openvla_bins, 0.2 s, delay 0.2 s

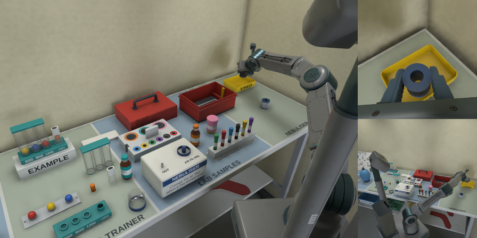R 346 -257 1466, -6 8 99, 100 -3 7, 38. Camera 736, 1 -82 -57

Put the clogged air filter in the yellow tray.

127 130 143 128 128 128 79
